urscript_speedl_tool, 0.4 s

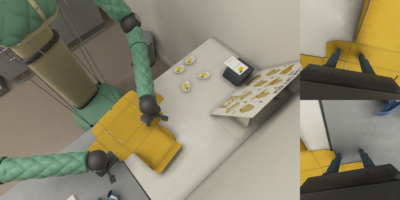R -288 950 86, 0 100 0, -66 0 -75, 56. L -79 951 326, 0 100 0, -65 0 -76, 57. Base. Camera 967, -9 90 43, 100 10 0

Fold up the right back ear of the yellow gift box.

speedl(in_tool([-0.002, -0.033, 0.009, 0.00, 0.00, 0.00]), a=5) # right
rq_move(125) # right
speedl(in_tool([-0.002, 0.000, 0.019, 0.00, 0.00, 0.00]), a=5) # left
rq_move(122) # left
set_base([0.000, 0.000, 0.000])
